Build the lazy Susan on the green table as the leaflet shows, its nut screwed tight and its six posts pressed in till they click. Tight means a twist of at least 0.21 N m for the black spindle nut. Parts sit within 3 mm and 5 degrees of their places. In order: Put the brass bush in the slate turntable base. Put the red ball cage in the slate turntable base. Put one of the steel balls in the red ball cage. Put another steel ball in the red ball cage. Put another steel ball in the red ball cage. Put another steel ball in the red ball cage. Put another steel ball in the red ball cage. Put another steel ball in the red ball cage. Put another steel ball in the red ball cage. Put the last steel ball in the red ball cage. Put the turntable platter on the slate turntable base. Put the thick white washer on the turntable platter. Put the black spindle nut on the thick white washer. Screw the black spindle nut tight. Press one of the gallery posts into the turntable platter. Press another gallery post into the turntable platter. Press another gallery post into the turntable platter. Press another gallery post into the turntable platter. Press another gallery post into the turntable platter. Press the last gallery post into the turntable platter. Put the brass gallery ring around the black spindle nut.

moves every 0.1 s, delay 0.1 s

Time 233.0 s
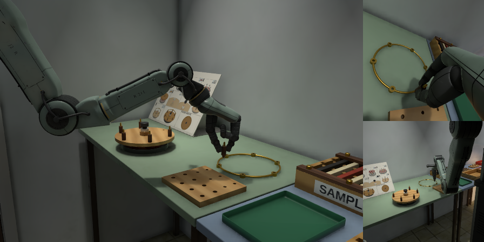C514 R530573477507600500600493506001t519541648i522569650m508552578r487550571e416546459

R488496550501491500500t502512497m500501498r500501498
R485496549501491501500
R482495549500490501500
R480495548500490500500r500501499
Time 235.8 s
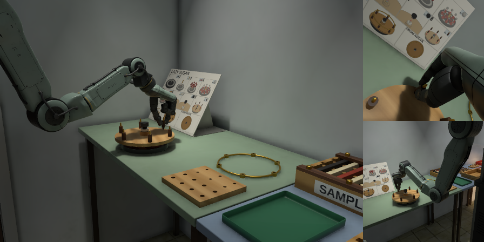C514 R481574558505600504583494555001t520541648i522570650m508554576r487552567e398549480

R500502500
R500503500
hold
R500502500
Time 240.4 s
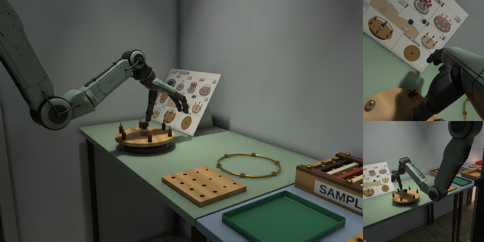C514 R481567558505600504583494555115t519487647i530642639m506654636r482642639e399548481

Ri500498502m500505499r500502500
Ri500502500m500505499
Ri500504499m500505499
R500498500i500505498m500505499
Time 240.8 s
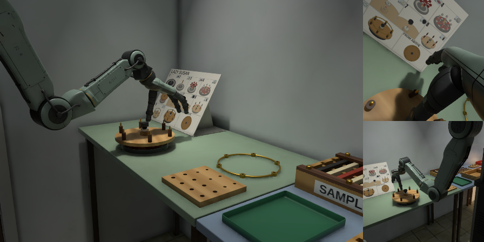C514 R481567558505600504583494555115t519487647i530640642m506660636r482643639e399548481

R500492500i501506497m500505498
R501486499m500505498
R507484493m500505498
R515485486m500505498
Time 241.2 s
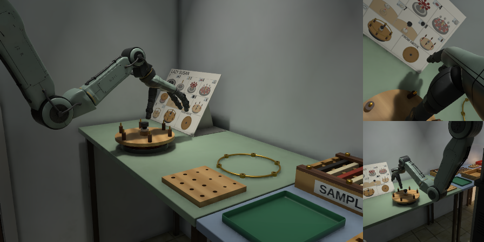C514 R481564558505600504583494555115t519487647i530648638m506666633r482644639e400548482

R526493476499501501500m500505498
R535502468499503501500m500505497
R539509464498504501500m500505496
R538512464498504502500m500505496
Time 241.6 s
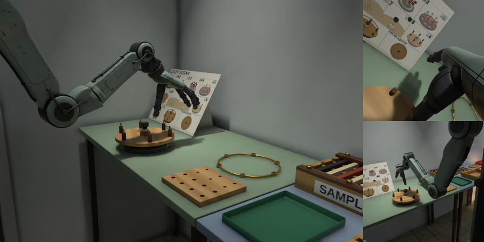C514 R491561548504600503584495554115t519487647i530648638m506673630r482644639e406546481

R538513465498504502500m500504497
R538513464498504501500m500503498
R538513464498505501500m500503498
R539512464498505500500m500503497
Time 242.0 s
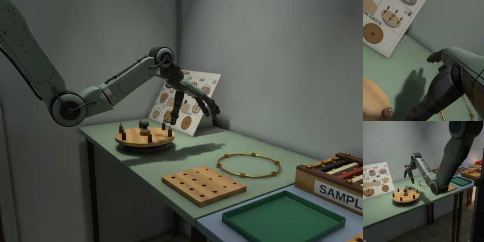C514 R508566532501600500587499549115t519487647i530648638m506679626r482644639e414544477

R538513465498505500500m500503497
R538513465498504501500
R538513465498504501500
R538512465498505501500
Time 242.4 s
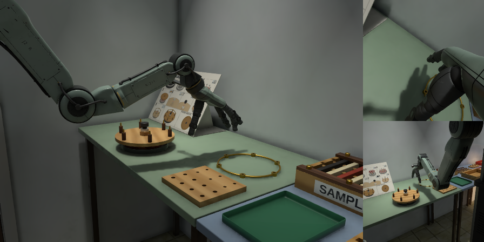C514 R527573514498600497591503542115t519486647i530648638m506683622r482644639e426538472

R538513464498504500500
R537514465498504500500
R534517468
R530519473499502499500
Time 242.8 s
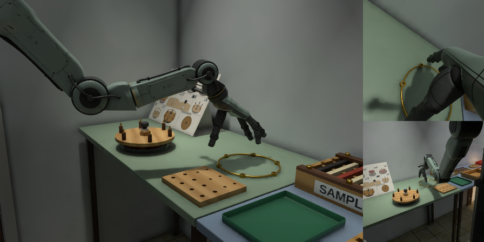C514 R542579499495600494593506537115t519486647i530648638m506683622r482644639e435533469

R519518483
R509514492
R502508498
R500502500
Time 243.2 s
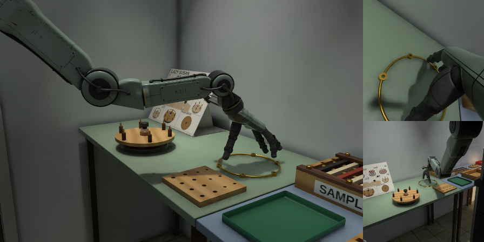C514 R551587491495600494593507535115t519486647i530648638m506683622r482644639e442527466

hold
hold
R500504501i500502499
R500509501501499500500
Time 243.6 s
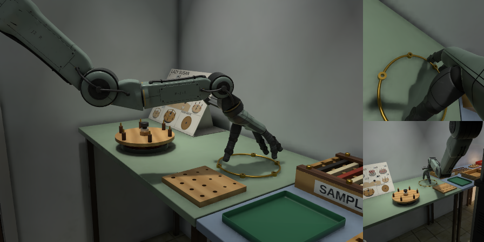C514 R551587491496600493593506535115t519486647i530648638m506683622r482644639e442527466

R500512500
R500513500500500500500i500499501
R500511500
R500508500
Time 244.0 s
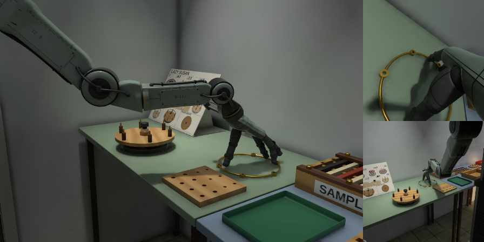C514 R551592491496600494593506536115t519486647i530649638m506683622r482644639e442527466

R499505500t500501501i500503498
Rt502503501i499503498
Rt504502501i499503498
Ri499503498
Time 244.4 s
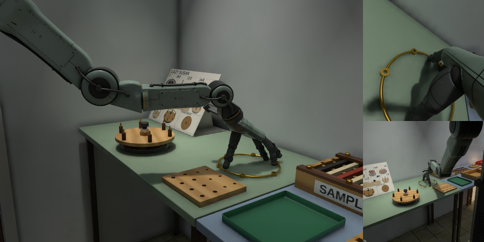C514 R551593491496600494593506536115t519486647i530649637m506683622r482644639e442527466

Ri500503498
Rt506492498r499507496
Rt507483493i501503498
Rt508484493i502503498r498507496
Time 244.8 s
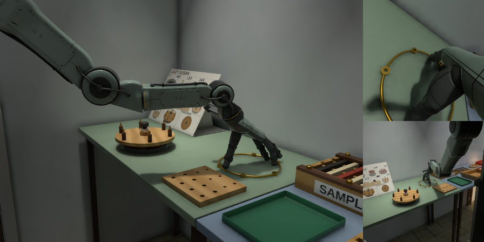C514 R551593491496600494593506536115t523483646i529652635m506683622r481648637e443526466

Rt508488495i503503498r499505497
Rt508487494r498507496
hold
Rt507487494r496507496
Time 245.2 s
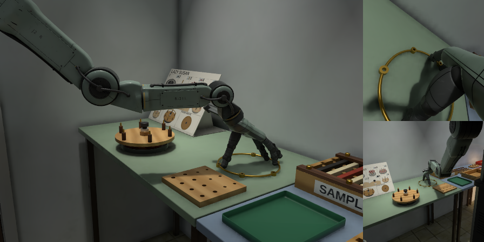C514 R551593491496600494593506536115t527481646i531651636m506683622r483647638e442527466

Rt507486493r494507496
Ri501503498
Rt506485492
hold
hold
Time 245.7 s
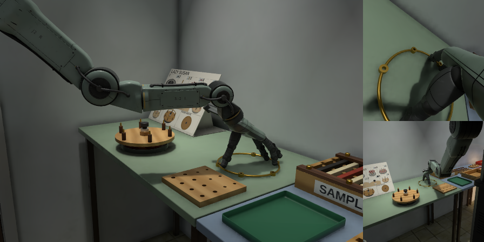C514 R551593491497600494593505536115t529481645i530650636m506683622r482646638e442527466

R498502500t493491496i501506496r499507496
R498501500t494490496r498509495
R499500500t495488495
Rt495489495i501504497r497509494
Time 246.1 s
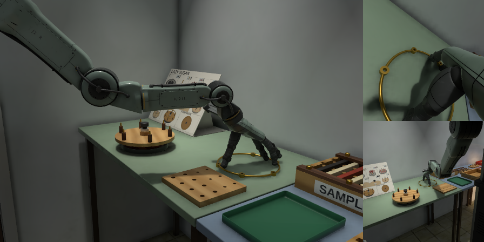C514 R551593491496600494593506536115t523481646i530651636m506683622r482648637e442527466

Rt494490495i502504497
R500500500t496491496r496509494
Rt497488494r497507495
Rt506485494r497506496
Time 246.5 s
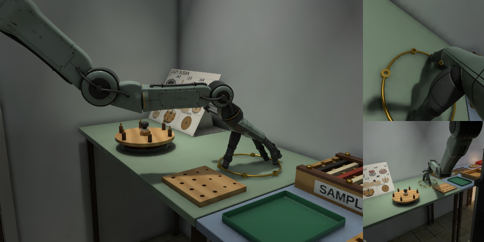C514 R551593491496600494593506536115t516482645i530651636m506683622r481650636e442527466

Rt505486494r498505497
Rt501486494i503504498r498503498
Rt501487494r498503499
Rt501486493i503505496r499503499
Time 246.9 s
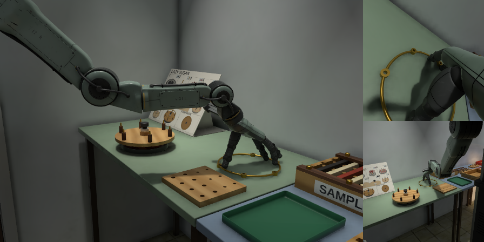C514 R551593491496600494593506536115t518480645i531650636m506683622r481648637e442527466

Ri503508494
Rt501485493i502508495r499505497
hold
hold
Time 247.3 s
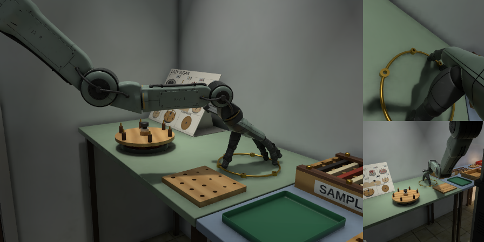C514 R551593491496600494593505536115t519480645i531650636m506683622r482648637e442527465

Rt502486493i499506496r499502499
R500499500t505485493i499509494r499502498
R500498500t507484493i498509494r498504497
R500498500t504483491
R500497500t503484492r498507495
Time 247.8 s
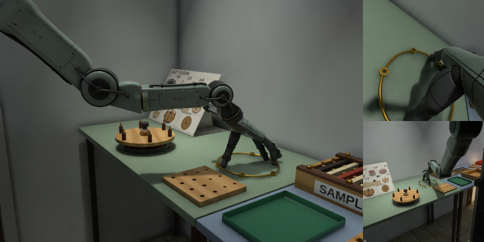C514 R551593491496600494593506536115t523479645i529650636m506683622r482646638e442527466

R500496500t502486493i501508494r498509495
R500495500
R500494500
R500494500
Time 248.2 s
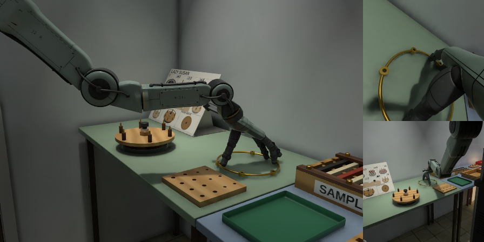C514 R551592491496600494593506536115t524480645i529651635m506683622r482646638e442527466

R500493500
R500495500
hold
hold
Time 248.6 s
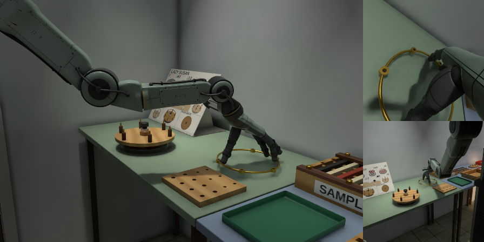C514 R551590491496600494593506536115t524480645i529651635m506683622r482646638e442527466

R500494500
R500488500
R499481501
R496476502
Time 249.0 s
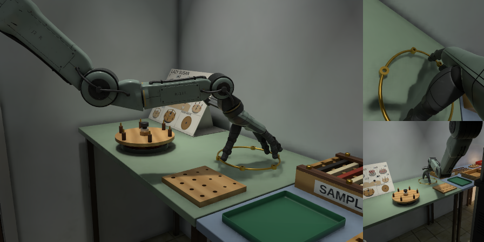C514 R551585491496600494593506536115t524480645i529651635m506683622r482646638e441527466

R487475507500499500500
R476478513500498500500
R464483519500495500500
R456486523499493501500
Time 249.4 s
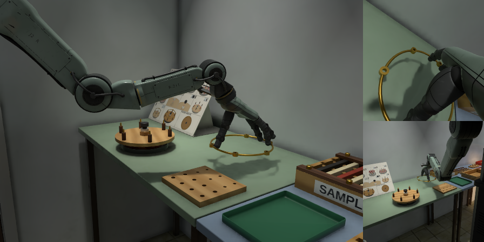C514 R543576495497600494592505538115t524480645i529651635m506683622r482647638e437531466

R453490524499491501500
R453492525500488501500
R452493525500487501500
R452492525500487501500
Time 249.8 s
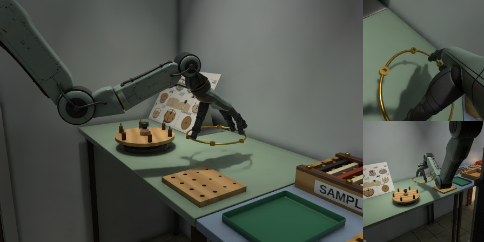C514 R521571507499600493584504554115t524480645i529651635m506683622r482647638e421542469

R452492526499487501500
R452492526499487501500
R452492525500487501500
R452492525500487501500
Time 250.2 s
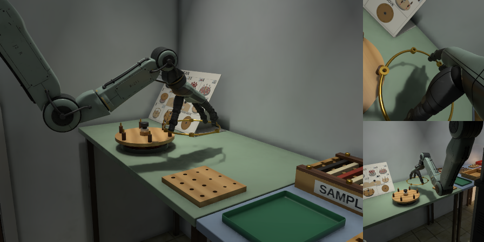C514 R502568517501600492574504567115t524480645i529651635m506683622r482647638e412546470

R452492526500487501500
R452493526500487501500
R452493525500488501500
R453493525500490501500
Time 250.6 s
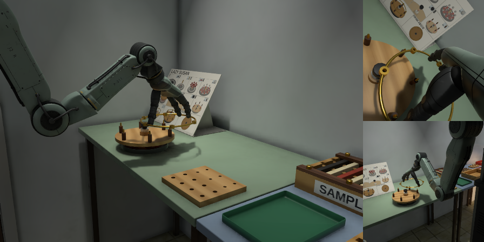C514 R482564528503600492560504580115t524480645i529651635m506683622r482647638e402550470

R456496523500492501500
R462501520500495501500
R474508514500497501500
R484514508
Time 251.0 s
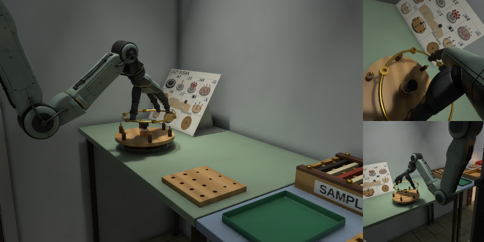C514 R464564538504600492551505586115t524480645i529651635m506683622r482647638e394552471

R493515504
R498511501
R500505500
R500501500
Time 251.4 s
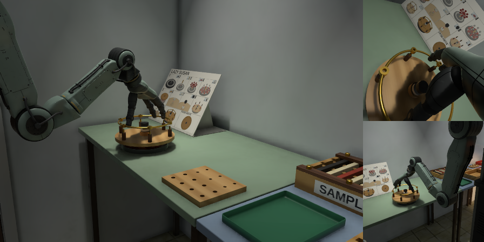C514 R461569539503600492551505586115t524480645i529651635m506683622r482647638e390553469

hold
hold
R500500499
R500501499
R500500499500501499500
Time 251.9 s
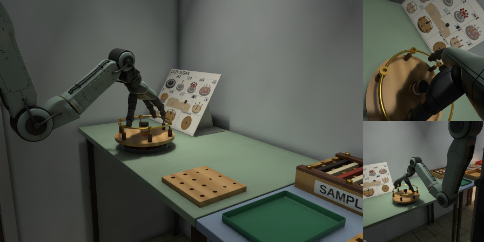C514 R461570539503600492551505586115t524480645i529651635m506683622r482647638e390553469

hold
R499499500500500500500
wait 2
R500500499
hold
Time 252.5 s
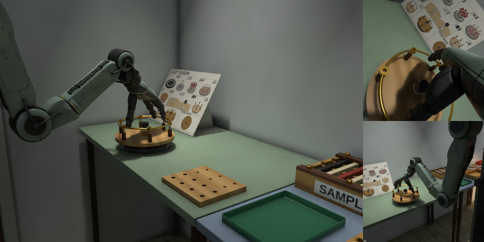C514 R461570539504600492551505586115t524480645i529651635m506683622r482647638e389553468

hold
hold
R500501500
R500503500
R500504500
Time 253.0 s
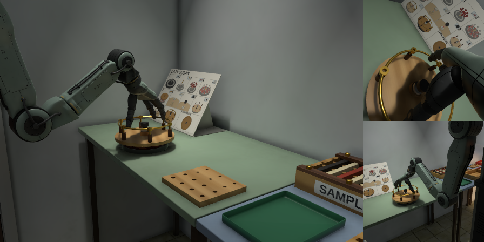C514 R461571539504600492551505586115t524480645i529651635m506683622r482647638e389554468

R500505500
R500505500
R500505500
R500504500
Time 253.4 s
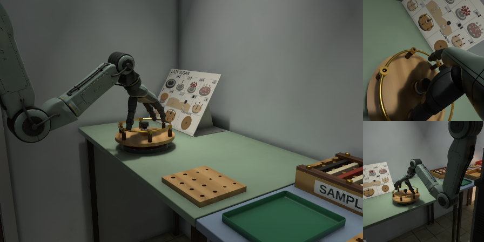C514 R461573539504600492551505586115t524480645i529651635m506683622r482647638e388554468

hold
hold
hold
Rt500499500i501496503r500497502
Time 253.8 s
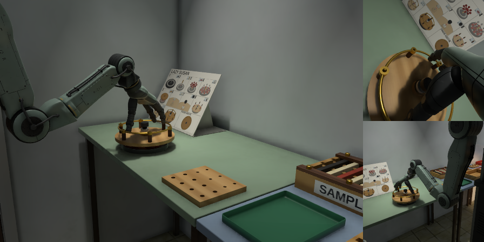C514 R461574539503600492551505586115t524480645i529651635m506683622r482647638e388554467

Rt493513504r501490505
Ri500497502r501491504
R499501500t495511503i500499501
hold
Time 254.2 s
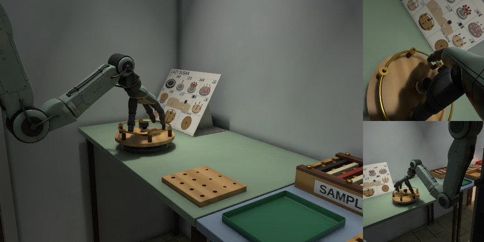C514 R461574539504600492551505586115t517491648i530647638m506683622r483638642e388554467

R500500500
hold
hold
hold
R500495500
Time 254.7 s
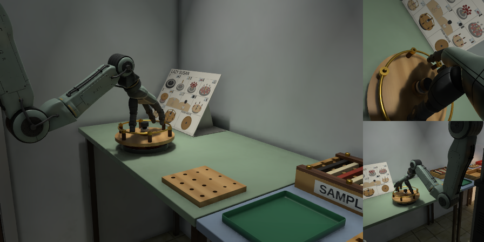C514 R461574539504600492551505586115t517493649i530647638m506683622r483637642e388554467

R500487500
R500475500
R499466499
R494464494
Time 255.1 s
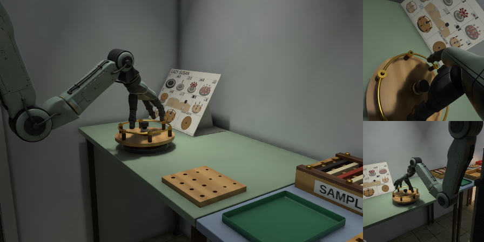C514 R461566539504600493551504586115t517493649i530647638m506683622r483637642e391553470

R488466488
R481474482
R477482478
R481489482
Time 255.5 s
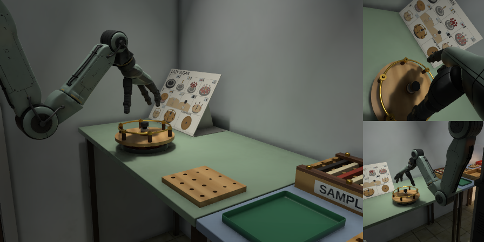C514 R456554534504600493551504586115t517493649i530647638m506683622r483637642e392553471

R488494489
R495498495
hold
hold
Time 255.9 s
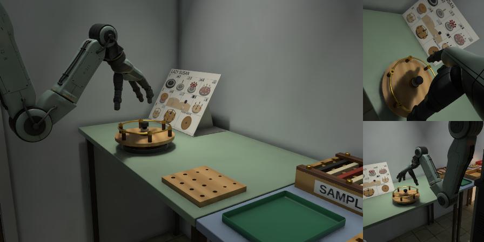C514 R450550529504600493551504586115t517493649i530647638m506683622r483637642e389553468

hold
hold
hold
hold
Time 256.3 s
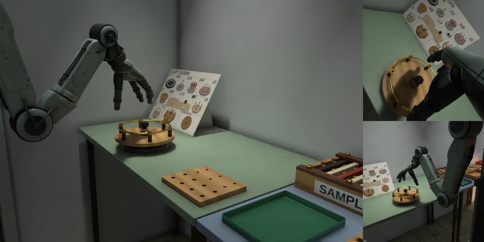C514 R450550529504600492551505586115t517493649i530647638m506683622r483637642e390553468

hold
hold
hold
hold
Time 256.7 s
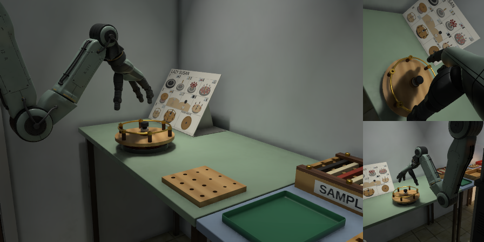C514 R450550529504600492551505586115t517493649i530647638m506683622r483637642e390553468

done
